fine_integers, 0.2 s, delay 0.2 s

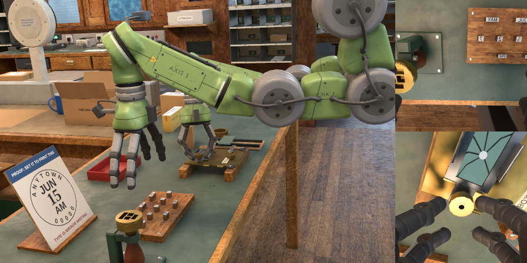R 498 -108 66, -9 20 -98, -91 -43 0, 29, tips 19 -22 147, 18 22 147, -18 20 146, -18 -19 146. L 483 285 185, 0 0 -100, 0 -100 0, 126, tips 18 74 147, 18 -74 147, -18 -74 147, -18 74 147. Base. Camera 54 1066 535, 34 -89 -30, -94 -33 -7
49821,-10843,6594,-25401,16129,2833,2870,1855,-2228,14695,1842,2241,14707,-1842,1951,14605,-1843,-1949,14592,48306,28487,18518,-31411,9,22,12610,1842,7400,14657,1842,-7408,14654,-1842,-7408,14653,-1842,7408,14653,0,0,0

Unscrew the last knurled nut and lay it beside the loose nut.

51203,-10794,6570,-15855,24873,1759,2869,1855,-2168,14694,1842,2208,14703,-1842,2182,14615,-1842,-2143,14644,48322,28489,18509,-31404,8,3,12610,1842,7401,14657,1842,-7409,14653,-1842,-7409,14653,-1842,7409,14653,0,-2,1
